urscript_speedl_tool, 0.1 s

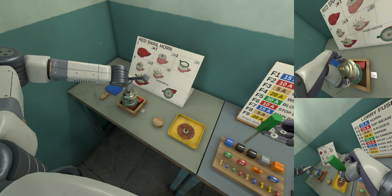R 374 383 219, -83 31 46, 48 0 88, 11, tips 14 28 124, 15 64 125, 7 45 63, -10 43 56, -22 42 51. L -96 528 518, -1 100 1, 2 1 -100, 63, tips 15 -7 124, 24 -84 126, 7 -86 125, -10 -43 56, -22 -42 51. Base. Head 24 48. Camera 644, 0 74 67, 100 0 0

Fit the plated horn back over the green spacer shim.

speedl(in_tool([0.000, 0.000, 0.000, 0.00, 0.00, 0.00]), a=5) # right
rq_move(255) # right
set_thumb([0.000, 0.000, 0.000]) # right
set_index([0.000, 0.000, 0.000]) # right
set_middle([0.000, 0.000, 0.000]) # right
set_ring([0.000, 0.000, 0.000]) # right
set_little([0.000, 0.000, 0.000]) # right
speedl(in_tool([0.005, -0.004, 0.087, 0.00, 0.00, 0.00]), a=5) # left
rq_move(127) # left
set_thumb([0.000, 0.000, 0.000]) # left
set_index([0.000, 0.000, 0.000]) # left
set_middle([0.000, 0.000, 0.000]) # left
set_ring([0.000, 0.000, 0.000]) # left
set_little([0.000, 0.000, 0.000]) # left
set_base([0.000, 0.000, 0.00])
set_head([0.00, 0.00])
